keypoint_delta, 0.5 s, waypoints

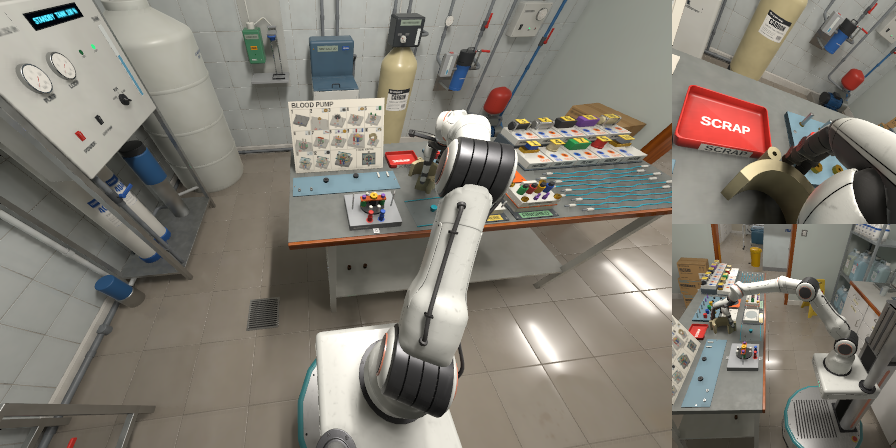R 394 603 810, 0 100 -1, 40 1 92, 136, tips 21 -15 175, 34 149 177, 9 149 178, -14 57 94, -31 55 85. Base. Camera 671, 0 77 64, 100 0 0

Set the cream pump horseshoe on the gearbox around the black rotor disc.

R499502499501501500501500500t500499500m500500500r500500500l501500499 B500500500
